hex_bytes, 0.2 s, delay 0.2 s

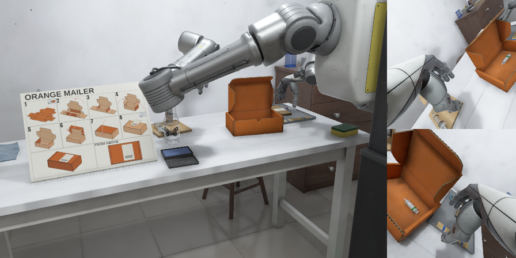R 398 395 1501, -7 99 14, -45 -16 88, 74, tips 11 6 134, 25 96 136, 7 96 135, -12 96 131. L 28 301 1400, 3 99 13, -19 14 -97, 59, tips 12 -13 134, 25 -88 135, 7 -88 135, -12 -89 131. Base. Camera 1263, -1 32 95, 100 3 0

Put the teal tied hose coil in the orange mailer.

75DA3789C85A8147AA487800800800800800800800800800800800800800800800800800800704800800800800800800800800800800800800800800800
